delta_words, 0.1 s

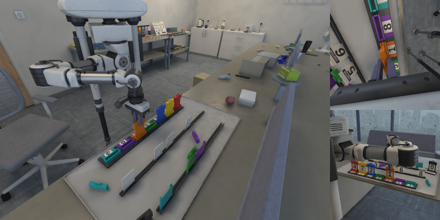R -116 460 566, 1 100 0, -79 1 61, 13. Base. Camera 567, 1 56 83, 100 -2 0

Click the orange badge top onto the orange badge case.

R down 2 open 13 B500500500
